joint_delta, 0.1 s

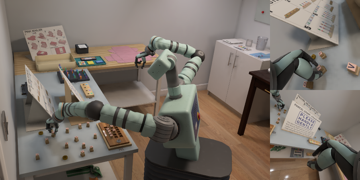R joints 91 132 -49 124 136 -82 48, 398 -400 303, 0 0 -100, 100 0 0, 10, tips 13 23 104, 13 55 105, 5 36 62. L joints 115 34 -121 56 108 -39 60, 749 125 35, 0 0 -100, -100 5 0, 10, tips 13 -24 104, 13 -56 106, 5 -36 62. Torso joints 139. Base. Camera -40 1249 970, 24 -86 -44, -95 -29 5

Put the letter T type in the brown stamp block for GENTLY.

R500500500500500500500501t500500500i500500500m500500500 L495496499496495505503501t500500500i500499500m500500500 B500500500
